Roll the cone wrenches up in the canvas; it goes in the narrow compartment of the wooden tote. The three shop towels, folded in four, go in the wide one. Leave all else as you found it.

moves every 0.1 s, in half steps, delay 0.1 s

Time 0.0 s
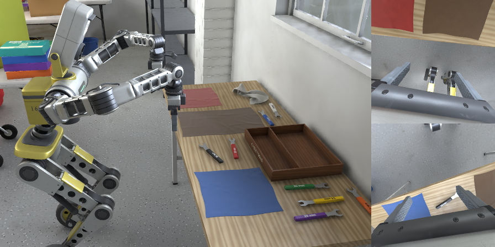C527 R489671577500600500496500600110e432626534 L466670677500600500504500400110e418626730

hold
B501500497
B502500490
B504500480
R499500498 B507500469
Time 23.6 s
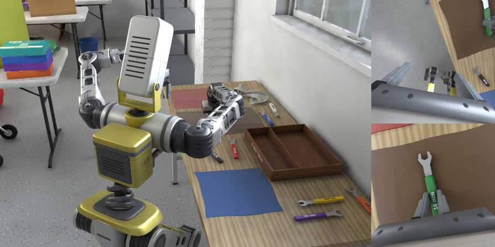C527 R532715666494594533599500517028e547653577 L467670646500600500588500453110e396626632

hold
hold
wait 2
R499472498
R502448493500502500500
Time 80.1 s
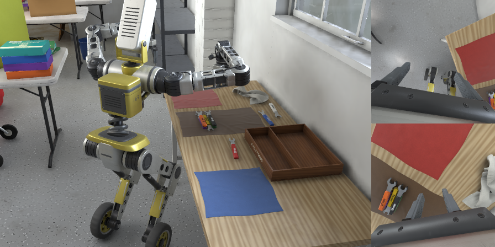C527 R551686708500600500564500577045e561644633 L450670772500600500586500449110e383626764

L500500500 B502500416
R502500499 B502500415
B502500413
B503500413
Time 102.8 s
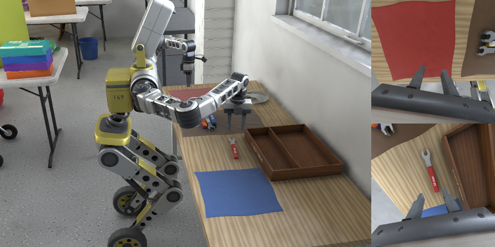C527 R556686600500600500600500501045e511644548 L500690732500600500494500400040e449644786

B500500555
R501500497 B500500547
B500500538
R499500498 B500500528
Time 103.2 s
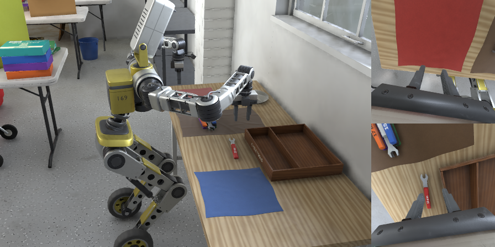C527 R563686619500600500599500517045e526644560 L487690741500600500509500400040e430644786

L502500499 B500500518
B500500509
R499500498 L502500499500502500500 B495500495
B485500477
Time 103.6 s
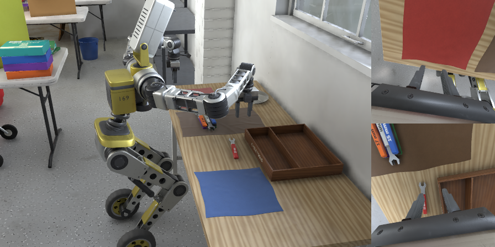C527 R565686624500600500598500521045e528644562 L484690743500600500514500401040e426644786

R499498496 B473501459
R499498496 L499498496 B466502449
L499500498 B465502448
B471501456
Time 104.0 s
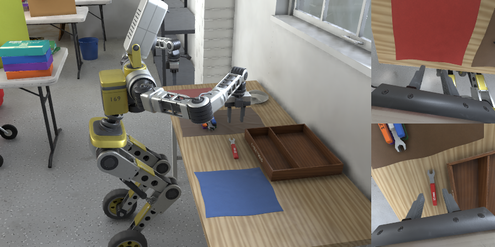C527 R549686605500600501600500509045e502644547 L483690733500600500501500400040e432643782

B482500473
hold
R503502503
L501500502
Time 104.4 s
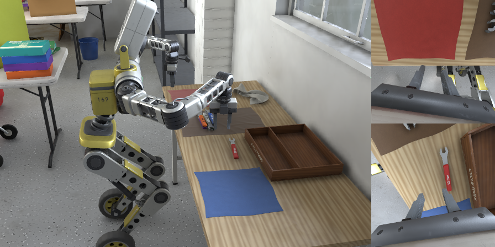C527 R539686596500600501600500502045e492644542 L482690728500600500494500400040e434643781

hold
hold
hold
R519526500
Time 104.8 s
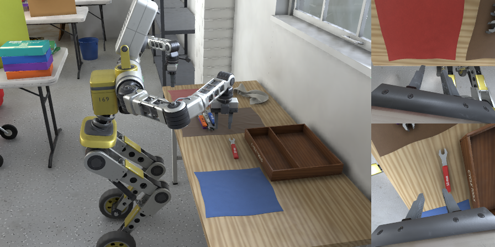C527 R539686596500600501600500502045e492644543 L482690728500600500494500400040e433643781

R539552503
R547566502
R545564503
R545564503
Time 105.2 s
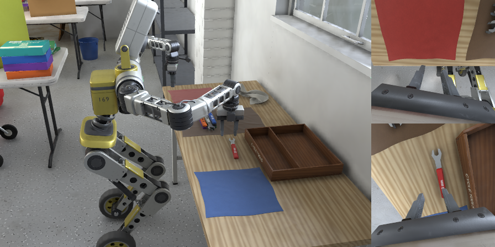C527 R548699597500600501600500502045e497648546 L482690728500600500494500400040e433643781

R543560504
R526538502
R509512501499502498500
hold
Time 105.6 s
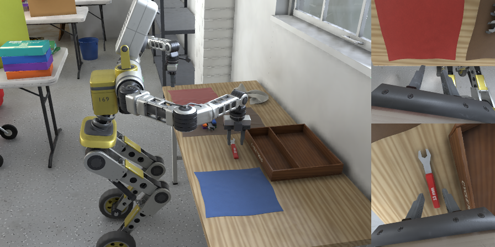C527 R554707597500600500600500502045e500651550 L482690728500600500494500400040e433643781

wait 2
R500500500
R500510500
R498530501
R496538499
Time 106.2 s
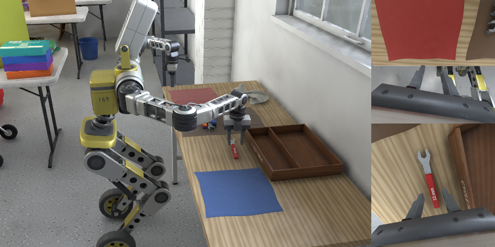C527 R554708597500600500600500502045e500652549 L482690728500600500494500400040e433643781

R497530499
R498520501
R500518500
R500514500
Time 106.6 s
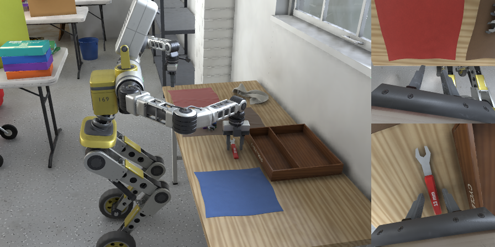C527 R553714597500600500600500502045e500654549 L482690728500600500494500400040e433643781

hold
hold
R500500500500500500460
R500500500500500500460
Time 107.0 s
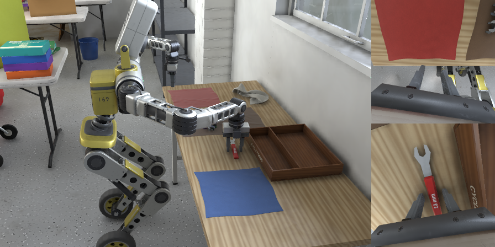C527 R554716597500600500600500502040e500654549 L482690728500600500494500400040e433643781

R500500500500500500476
hold
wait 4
R500468500
R499438503
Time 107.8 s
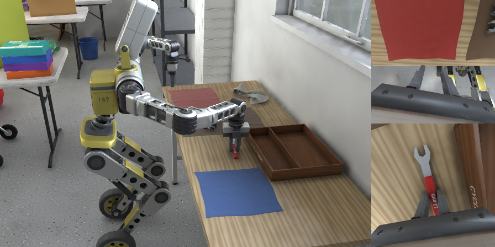C527 R553715597500600500600500502020e500654549 L482690728500600500494500400040e433644781

R497428509e501468502
R491438519
R482458543498496501500
R470478566500494500500
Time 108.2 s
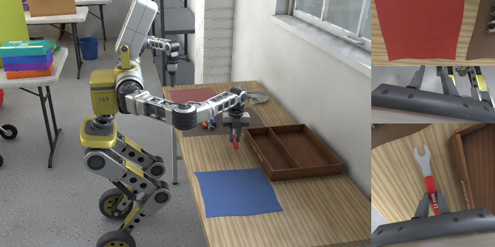C527 R552701600500600500600500502020e501648551 L482690728500600500494500400040e433643781

R462492581501494502500
R460496588501494502500
R459498590500494500500
R461498590500496500500
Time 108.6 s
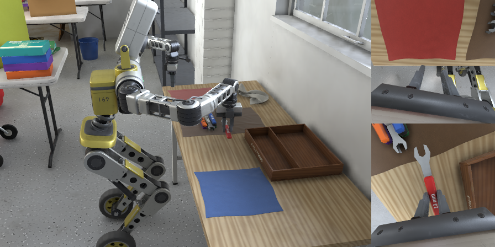C527 R544699618500600500600500507020e506648558 L482690728500600500494500400040e433643781

R461498590500496500500
R460498588500494500500e528492558
R461498585502494499500e524486557
R463500583502494499500e522494558
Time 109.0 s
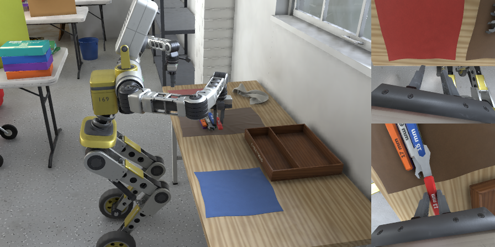C527 R536699637500600499599500510020e512646571 L482690728500600500494500400040e433643781

R465506578500494500500e520502559
R466510573e518500564
R469512570501496502500
R470512566
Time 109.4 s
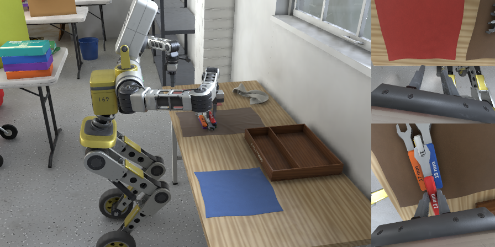C527 R528701653500600499599500514020e516646584 L482690728500600500494500400040e433644781

R473516556502496499500
R480520544
R491524524500498500500
R498526507
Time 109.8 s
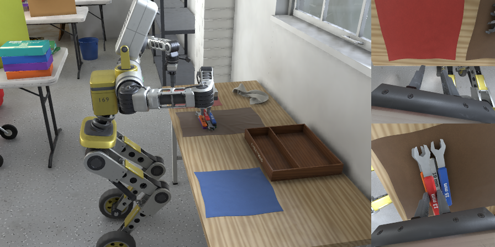C527 R523704664500600500599500516020e517648593 L482690728500600500494500400040e434644781

R500518500
hold
hold
hold
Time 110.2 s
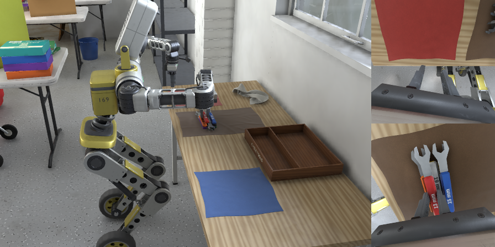C527 R523707665500600500599500516020e518649593 L482690728500600500494500400040e433644781

R500504500
R500508500
R500510500
R500508500
hold
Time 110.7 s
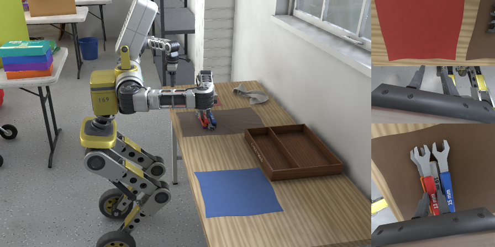C527 R523709665500600500599500516020e518650593 L482690728500600500494500400040e433644781

R500502500500500500510
R500500500500500500506
hold
hold
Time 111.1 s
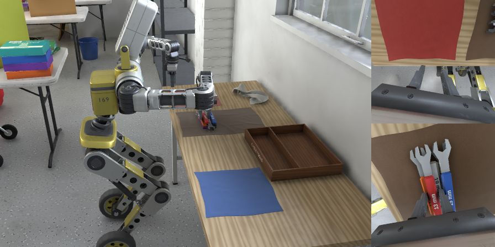C527 R523709665500600500599500516026e518650593 L482690728500600500494500400040e433644781

hold
hold
hold
hold
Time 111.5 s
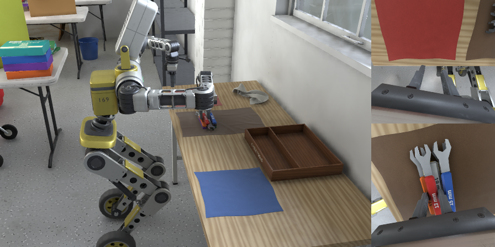C527 R523709665500600500599500516026e518650593 L482690728500600500494500400040e433644781

hold
R500478500
R499458498500498500500 L499500498
R494460494500488500500 L501504491
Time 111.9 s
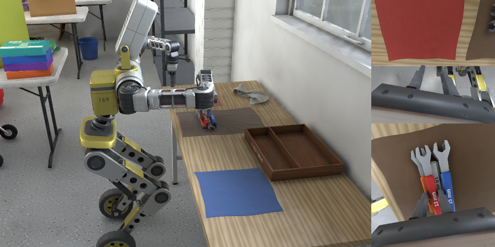C527 R523705664500600500599500517026e517648592 L482690728500600500494500400040e434644781

R488476487500478500503 L504508484500498500500
R484488482500470500500 L504510480500496500500
R481496479500466500500 L504510478500496500500
R479498479500464500500 L503512476500496500500
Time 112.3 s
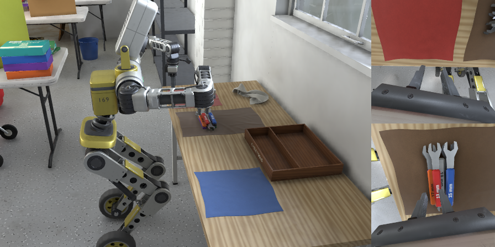C527 R520702661500600500593500537029e517647589 L483692724500600500497500400040e438643780

R481498479500464500503 L505512475500496500500
R481498479500464500500 L505512475500496500500
R481500479500466500500 L505512475
R479500479498466501500 L505512475500496500500
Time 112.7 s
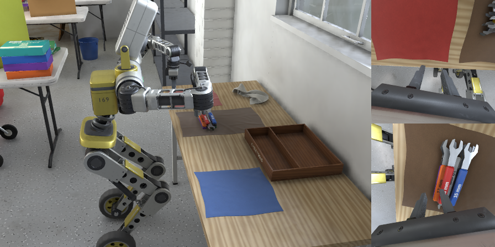C527 R516701656501600500580499560032e516647584 L484694719500600500499500400040e444641779

R478498477498464501504 L505512475500496500503
R478498477501464502500 L505512475498496501500
R481500479501464502500 L505512475498496501500
R481502479500464500500 L506512473500496500500e533488486
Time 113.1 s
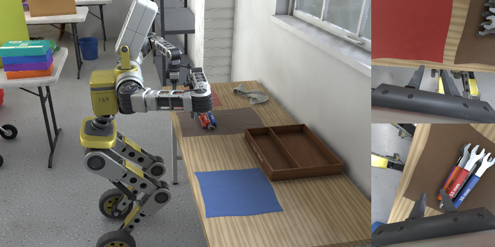C527 R511701652500600500561500579036e515648579 L485697714500600500502500400043e450640777

R481502479500464500503 L508512470500496500500
R479504479500466500500 L506514467499494498500
R479508479500466500500 L506518465500494500500
R481512479500464500500 L507518462500494500500
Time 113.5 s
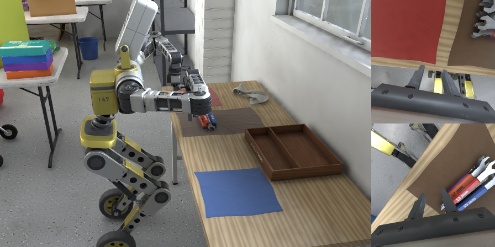C527 R507702647500600500539500592039e514648575 L486700707500600500506500400043e458638773

R481514479500464500504 L509518460500494500500
R479516479498464501500 L508520458500494500500
R479516479500464500500 L509522455500494500503
R480518477500464500500 L509522455500494500500
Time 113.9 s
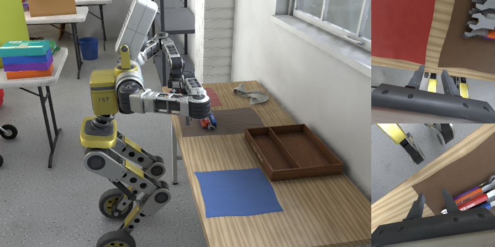C527 R503705643501600500512500599043e513651571 L488705698500600500511501401046e469639766

R480518477500466500503e492504480 L509520453499492498500e546498461
R481518479498466501500 L509520455499492498500e543498462
R481514481500466500500 L508520458498494501500e538500461
R488510487501478502500 L504512474e523504474
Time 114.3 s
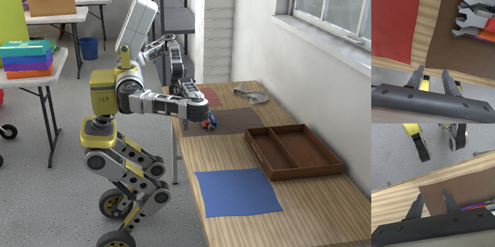C527 R499709638500600500486500599046e511652567 L490709688500600500516500401046e478639757

L501504491500498500500
hold
L500500500
R500502500 L500500500
R500512500 L501510502
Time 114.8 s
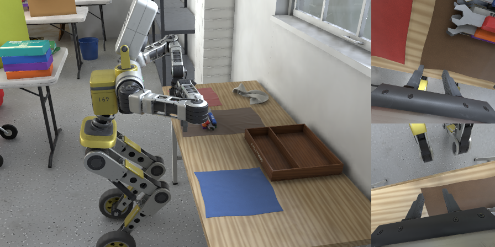C527 R498709637500600500483500599046e511652566 L490710687500600500517500401046e480639756

R498522501 L501522502
R498524501 L501526502
R498522501 L499522503
R500516500 L499516503
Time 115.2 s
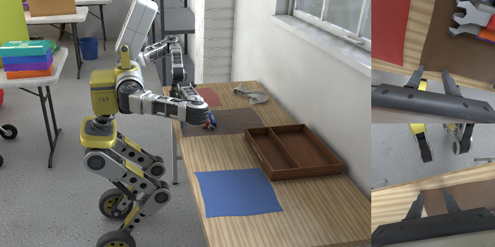C527 R498714637500600500483500599046e511655566 L490714687500600500517500401046e480642756

R500510500 L500510500
R500508500 L500508500
R500508500 L500506500
L500504500
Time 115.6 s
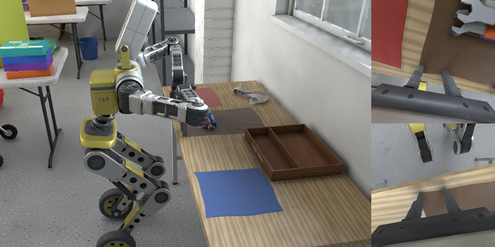C527 R498716638500600500483500599046e511656567 L490716687500600500517500401046e480643756

hold
hold
R500504500500500500493 L500504500500500500493
R501504502500500500490 L499504498500500500490
R501504502500500500494
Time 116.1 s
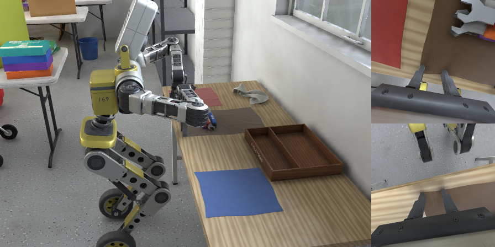C527 R498716638500600500483500599036e511656567 L490716687500600500517500401037e480643756

R499504503500500500490 L499504498500500500490
L501504497500500500490
R499504503500500500496 L499504498501500502496
L499504498
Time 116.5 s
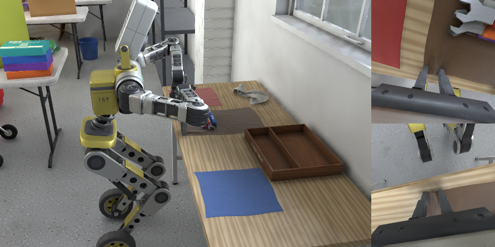C527 R498716638501600500483500599023e511656567 L490716687500600500517500401023e481643756

R499504503500500500493 L499504498500500500493
hold
R501504502501500502494 L499504498500502500494
R501504502 L501504496
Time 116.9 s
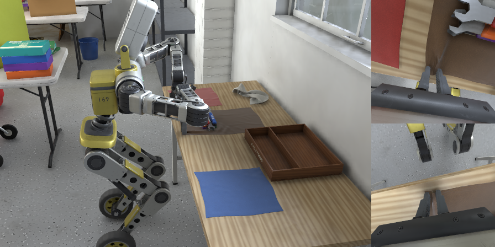C527 R497716639500600501483500599010e511656568 L490716686501600500517500401011e481643755

R501504502498500501497 L499504498501500502497
R499504503 L499504498
R499504504500500500495 L499504498500500500495
L499502498500500500500
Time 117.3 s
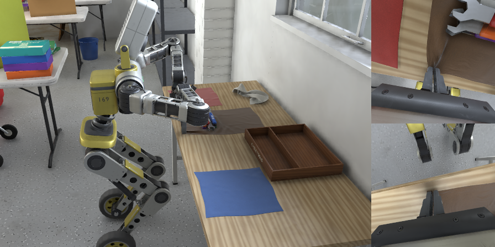C527 R497716639500600500484500599002e512656569 L490716685500600500516500401003e482643755

L499502498
hold
hold
R499502503
hold
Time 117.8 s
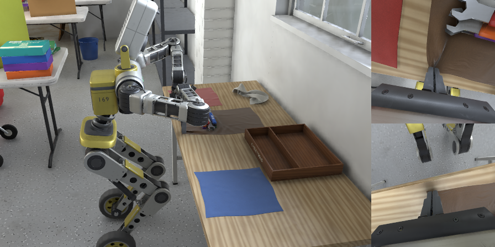C527 R497716639500600500484500599002e512656569 L490716685500600500516500401003e482643755

hold
hold
R508486500 L506486500
R515468502 L515468502
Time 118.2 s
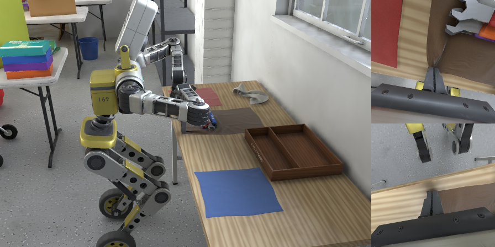C527 R498715640500600500484500599002e512655569 L491715685500600500516500401003e482642755

R518458503 L520458502
R518458503 L518458505
R521460502499500503500 L520460504501500502500
R522462504 L522462504499500504500
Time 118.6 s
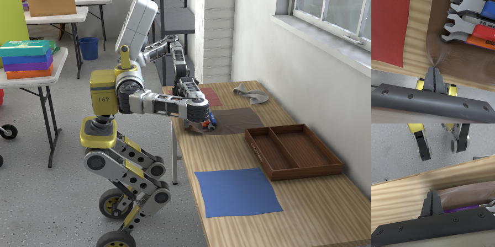C527 R502706640499600500483500599002e512651569 L495706686500600500517500401003e480638755

R526466504500500506500 L526466502498500507500
R529470506499500511500 L529470506499500509500
R533474505498500513500 L533474505498500513500
R533478506496500514500 L533476506498500515500e507492489
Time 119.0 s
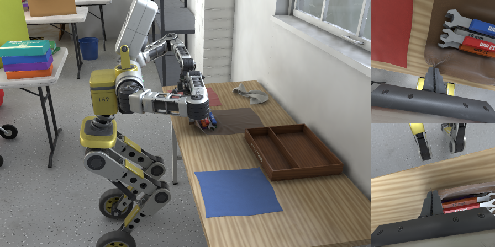C527 R508699641492600499484500599002e512648569 L501699687493600499517500401003e480637755

R535482506497500518500 L535482506497500518500
R533486506497500518500 L533486506497500518500
R520494504497500511500 L522492504
R507498502 L509498501499500503500
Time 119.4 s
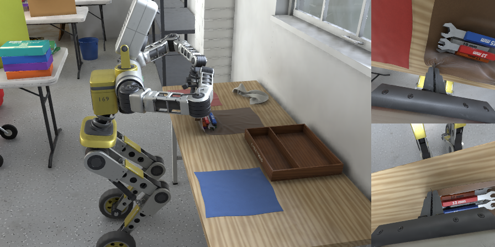C527 R514696642481598497483500599002e513648573 L507696688481598497516500401003e482637752

R500500500500500500500 L500500500
hold
R500500500
hold
R502500499501500502500 L502500499501500502500
R515498502499500509500 L516498504499500511500
